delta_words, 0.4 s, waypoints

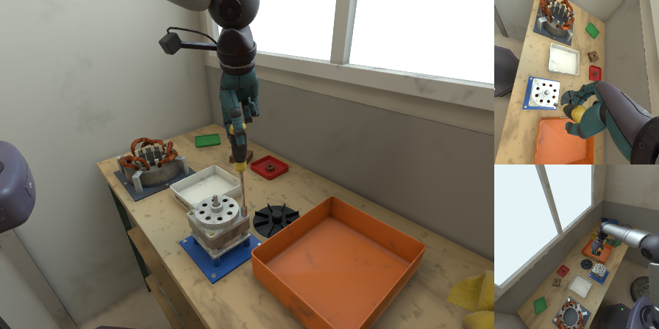R -30 236 495, 12 93 -33, -17 35 92, 45, tips 15 17 125, 24 77 125, 6 76 125, -10 40 66, -21 39 60. Base. Camera 1360, -3 51 86, 100 5 0

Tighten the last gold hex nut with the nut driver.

R left 1 down 2 near 2 tipnear 4 ccw 63 tipright 4 open 1t500500500i500500500r500500499l500500500 B500500500
